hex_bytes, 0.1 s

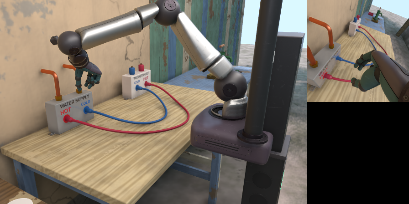R -272 291 988, -28 94 21, 53 -3 85, 29, tips 14 25 124, 24 68 125, 7 68 126, -10 40 66, -22 40 59. Base. Camera 521, 0 34 94, 100 0 0

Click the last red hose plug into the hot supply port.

800800800800800800B34800800800800800800800800800800800800800800800800800800
